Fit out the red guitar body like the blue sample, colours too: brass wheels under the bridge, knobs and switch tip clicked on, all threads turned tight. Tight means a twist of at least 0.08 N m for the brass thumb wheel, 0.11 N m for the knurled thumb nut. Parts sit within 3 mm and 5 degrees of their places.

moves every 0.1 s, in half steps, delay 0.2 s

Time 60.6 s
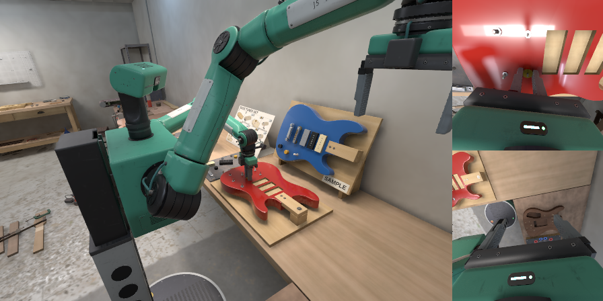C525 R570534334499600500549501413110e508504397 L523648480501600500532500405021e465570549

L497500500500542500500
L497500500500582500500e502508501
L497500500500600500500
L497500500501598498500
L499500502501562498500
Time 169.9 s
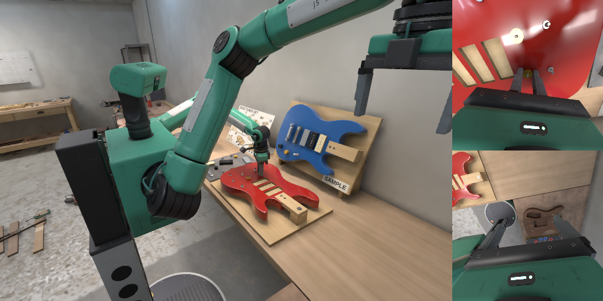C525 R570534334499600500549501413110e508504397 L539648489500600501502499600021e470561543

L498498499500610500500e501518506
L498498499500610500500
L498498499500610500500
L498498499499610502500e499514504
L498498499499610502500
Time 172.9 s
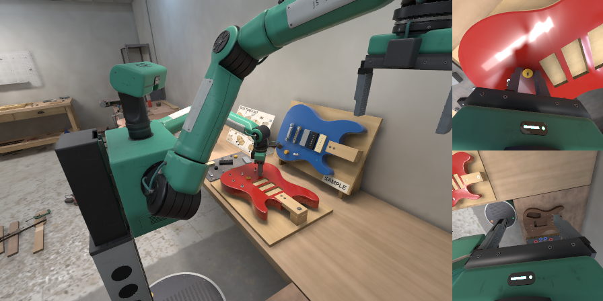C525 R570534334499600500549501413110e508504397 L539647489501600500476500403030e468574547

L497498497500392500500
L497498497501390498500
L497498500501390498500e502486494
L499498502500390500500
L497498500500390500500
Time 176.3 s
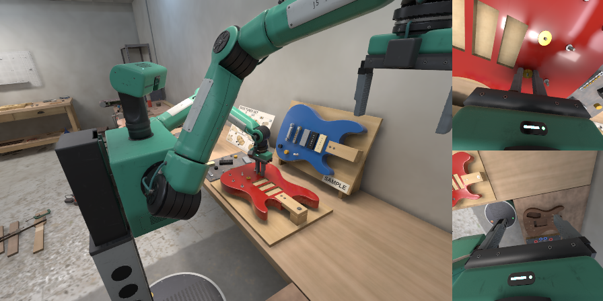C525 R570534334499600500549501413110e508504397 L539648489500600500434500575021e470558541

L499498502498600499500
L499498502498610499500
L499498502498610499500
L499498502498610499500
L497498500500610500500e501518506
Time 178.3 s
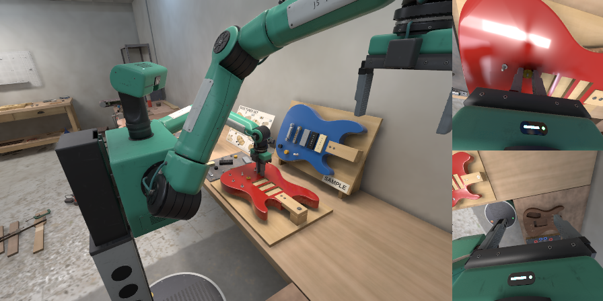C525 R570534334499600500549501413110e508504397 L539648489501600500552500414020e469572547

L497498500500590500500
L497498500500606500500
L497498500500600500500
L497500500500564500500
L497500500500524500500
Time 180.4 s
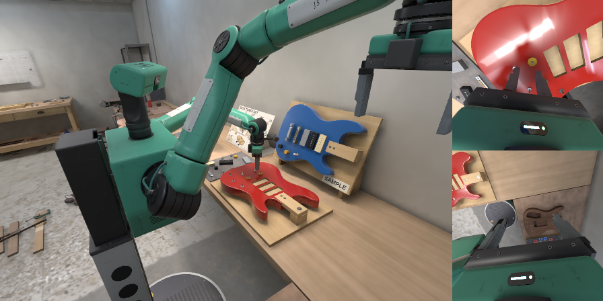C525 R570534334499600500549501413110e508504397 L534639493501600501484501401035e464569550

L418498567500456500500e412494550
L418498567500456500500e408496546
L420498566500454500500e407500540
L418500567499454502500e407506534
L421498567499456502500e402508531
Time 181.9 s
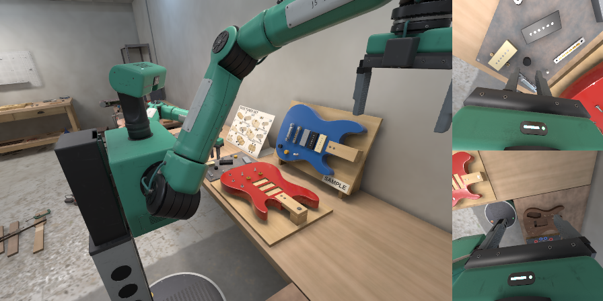C525 R570533334499600500549500413110e508504397 L479648541501600500583499445035e393577573

L500516497
hold
hold
hold
hold
L501498498
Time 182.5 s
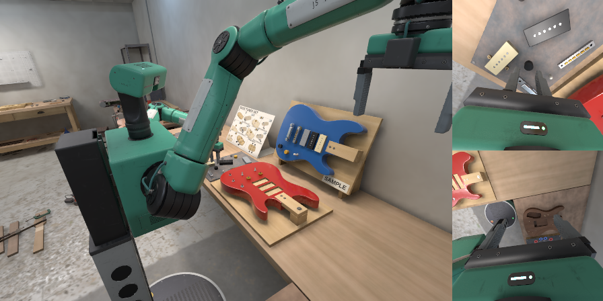C525 R570534334499600500549500413110e508504397 L478654542501600500584499445035e393579573

L503498497
hold
L500498497500498500500
hold
hold
hold
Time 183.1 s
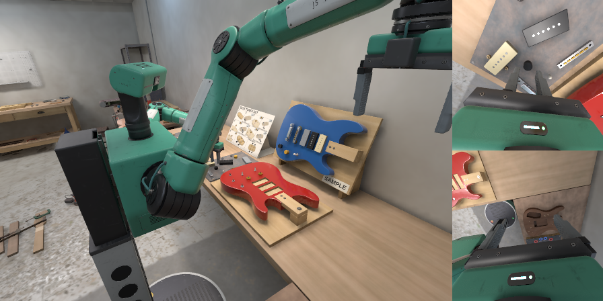C525 R570534334499600500549500413110e508504397 L479654541501600500584499446035e393579573

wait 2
L500506497
L500518497
L500532497e512502502
L498542499
L498536499
L497524497
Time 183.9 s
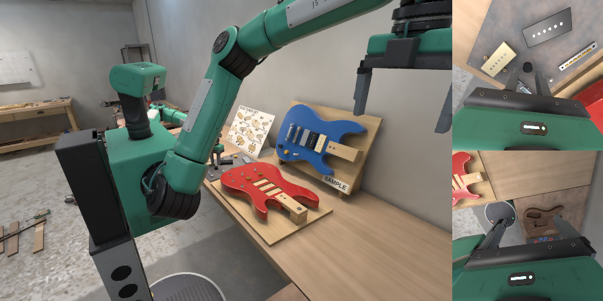C525 R570534334499600500549500413110e508504397 L479658541501600500584499446035e394580573

L498510496
hold
hold
hold
L498498499500500500465
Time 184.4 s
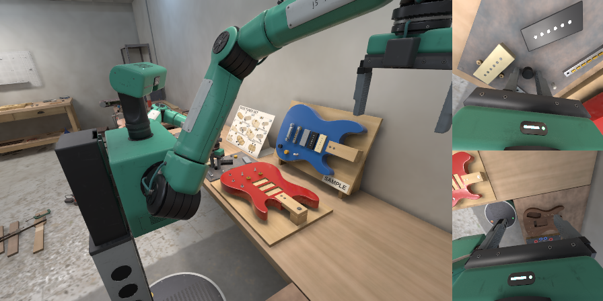C525 R570534334499600500549500413110e508504397 L479664541501600500584499446035e396581573

hold
hold
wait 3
L500484497
L500468497
L501452496
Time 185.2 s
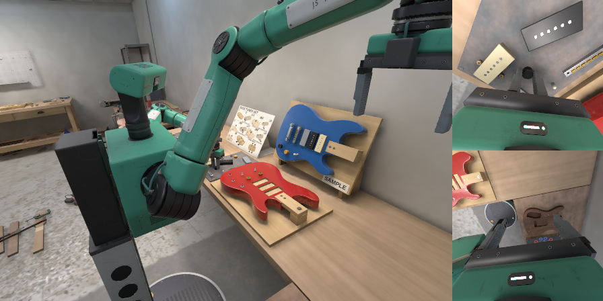C525 R570534334499600500549500413110e508504397 L479664541501600500584499446023e396581573

L502444491
L508440481
L513442469e521472499
L521442453
L526444441
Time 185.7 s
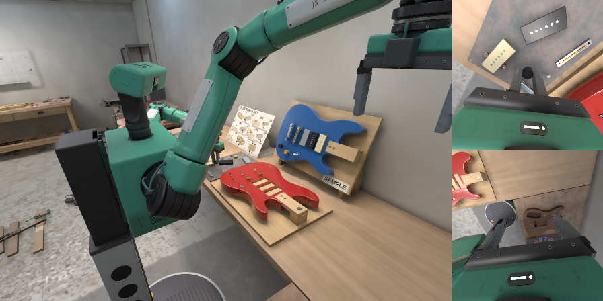C525 R570533334499600500549500413110e508504397 L480652539501600500584499446023e395578573

L528450435
L528458432
L529468428
L531476425e580472485
L536482416e589468480
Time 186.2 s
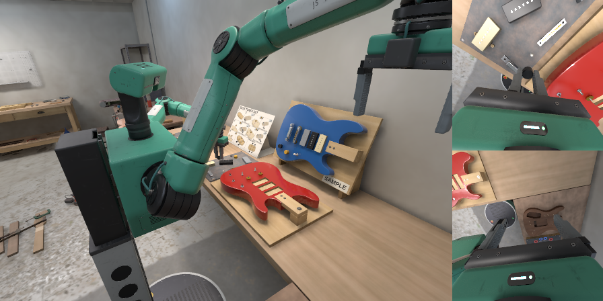C525 R570534334499600500549500413110e508504397 L487639524501600500584500446023e408571572

L538486410e598474472
L538492410e596478468
L535496417e591488466
L524502439e566496474
L514510465
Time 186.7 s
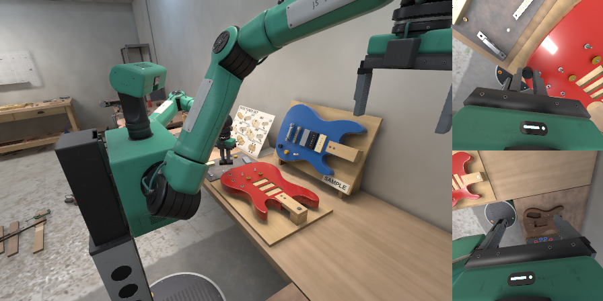C525 R570534334499600500549500413110e508504397 L497634501500600500584500446023e432563566

L504514485
L498512496
hold
hold
hold
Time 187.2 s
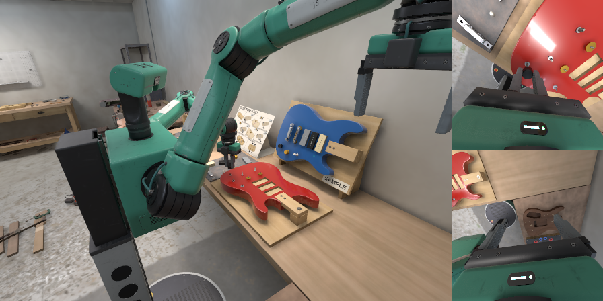C525 R570534334499600500549500413110e508504397 L501637492501600500584499446023e442563562

hold
hold
L497500500
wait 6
L497508500
L497520500
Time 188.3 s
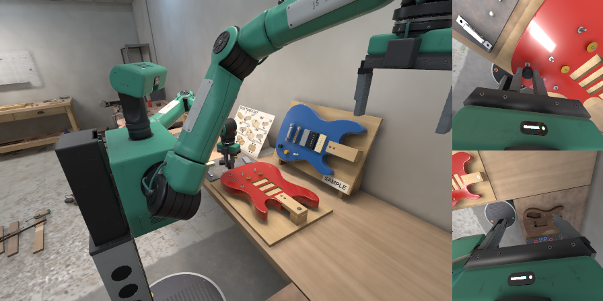C525 R570534334499600500549501413110e508504397 L500637492501600500584499446023e442563562

L497530497
L497530497
L498522499
L498512499
L498508499503500500500
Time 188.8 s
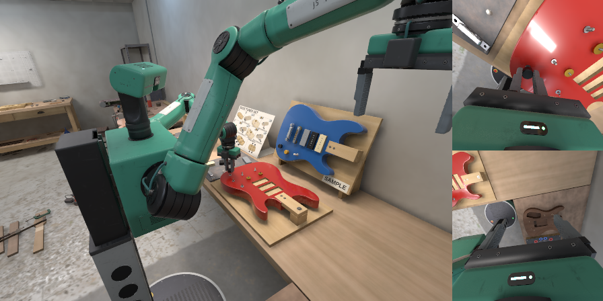C525 R570534334499600500549501413110e508504397 L500643492501600500584499446023e443567562

L497506500
L497504500
hold
hold
L498498499
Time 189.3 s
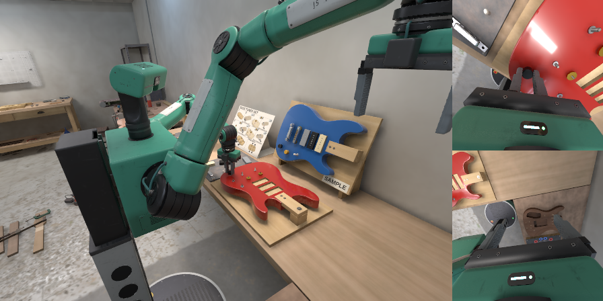C525 R570534334499600500549501413110e508504397 L500646492501600501584500446023e444568562

hold
L498502499
L498506499
L498508499
L497508500
L497512500
L497518500
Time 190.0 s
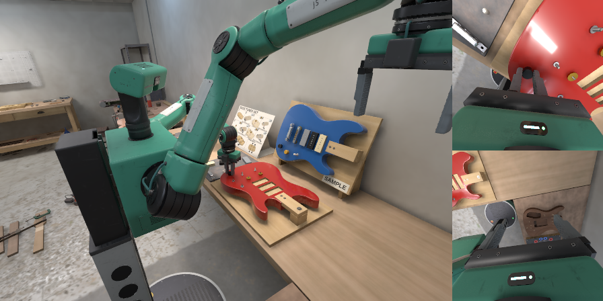C525 R570534334499600500549501413110e508504397 L500647492501600501584500446023e444568562

L497522500
L497524500
L497524500
hold
hold
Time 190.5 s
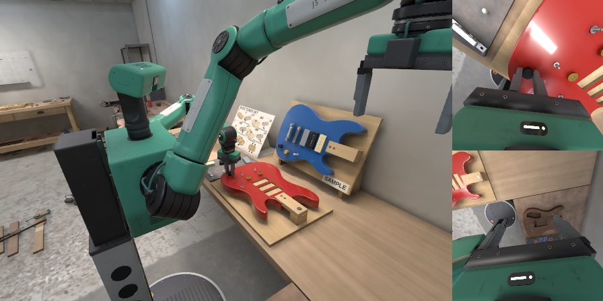C525 R570534334499600500549501413110e508504397 L500647492501600501584500446023e444569562

hold
L497508500e503502500
L497496500e500496500
L498494499e500496500
Le500498500
hold
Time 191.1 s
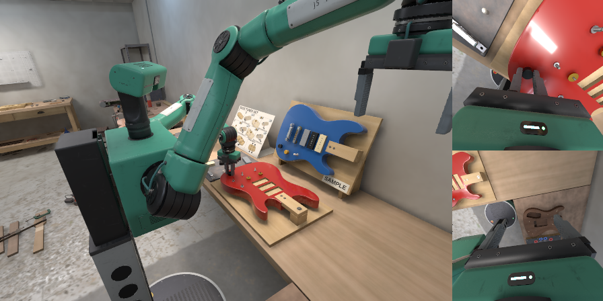C525 R571534334499600500549501413110e508504397 L500647492501600501584500446023e444568562

hold
L498494499500500500510
hold
hold
hold
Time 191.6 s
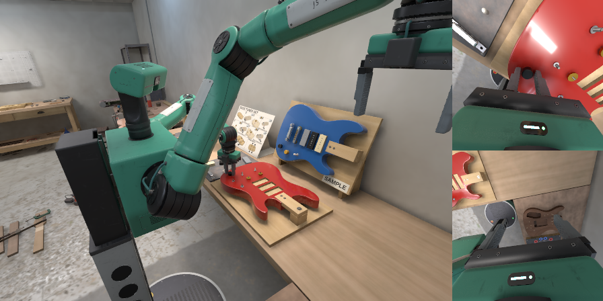C525 R570533334499600500549500413110e508504397 L500647492501600501584500446033e444568562

L497500500
hold
hold
hold
L498484499500500500503
L499470502
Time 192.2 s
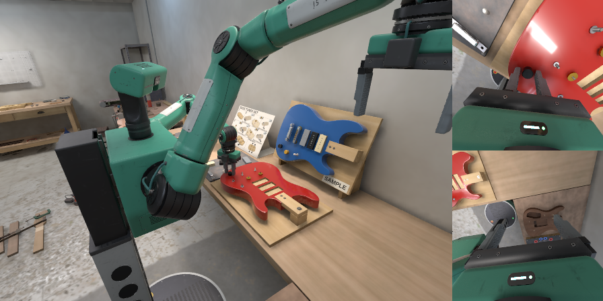C525 R570534334499600500549501413110e508504397 L500647492501600501584500446033e444568562

L500462510
L501464524500496500500
L503474549500490500500e463490513
L509484574500484500500e451498519
L510492591500480500500e442504523
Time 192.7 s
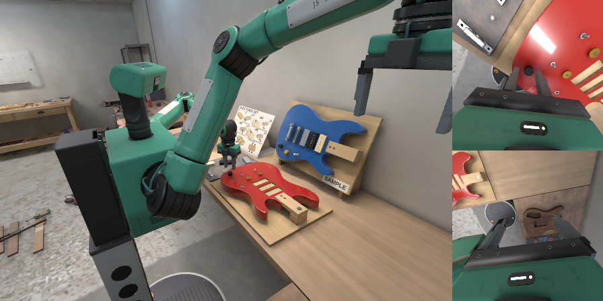C525 R570534334499600500549501413110e508504397 L501639496501600501585500448036e441565563

L510496601500478500500
L510498604500478500500
L511500603500478500500
L511502603501478498500
L513504604503478500500e474506507
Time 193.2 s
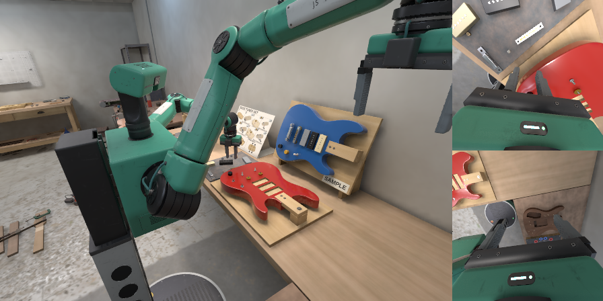C525 R570534334499600500549500413110e508504397 L504638522500600500594500465036e426567569

L511508603502478501500
L512510601501478498500
L511514603501478498500
L511514603501478498500
L511516597500478500500
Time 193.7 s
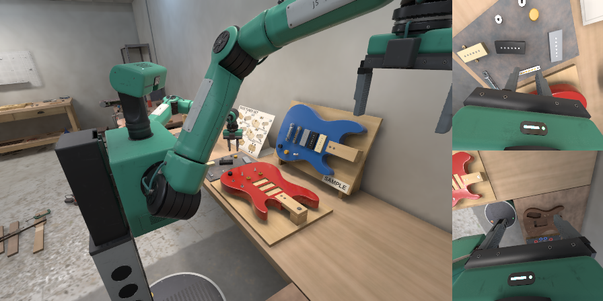C525 R570534334499600500549501413110e508504397 L508640551501600500599499485036e418570571

L510518589502480501500e511508499
L508524566503484500500
L506530544501488498500
L502536523
L499536507501498498500
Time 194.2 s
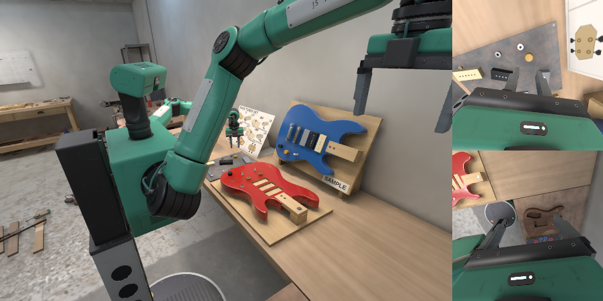C525 R570534334499600500549500413110e508504397 L511646574500600500600500504036e418574571

L498526499
L500516497
L500506497
hold
hold
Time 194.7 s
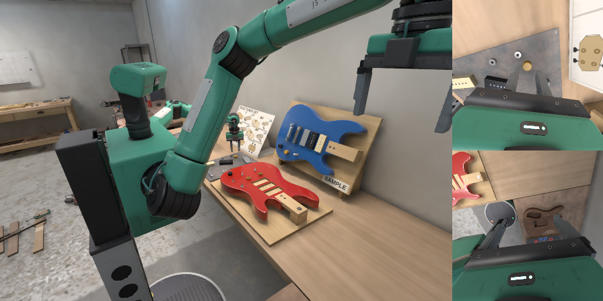C525 R570533334499600500549500413110e508504397 L511654576501600500600499505036e419577572

hold
hold
hold
L500496497
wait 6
L497508497
L497520497
L497534497
L498542496
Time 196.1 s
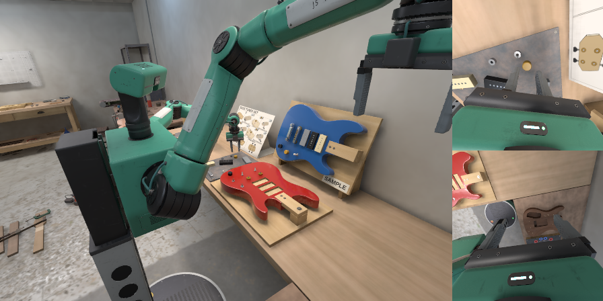C525 R570534334499600500549500413110e508504397 L511654576501600500600499505036e419578572

L500538497
L498524499
L498510499
hold
hold
